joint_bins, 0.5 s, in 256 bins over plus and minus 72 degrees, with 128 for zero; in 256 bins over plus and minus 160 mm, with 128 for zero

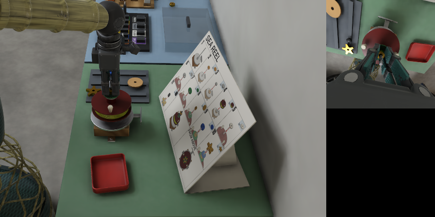R joints 148 12 53 106 -35 -67 45, 593 80 157, 0 -1 -100, 28 -96 1, 16. Torso joints 416. Camera 926 -758 881, -15 73 -67, 97 25 6

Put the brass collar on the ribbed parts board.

133 129 132 119 133 116 125 21 128
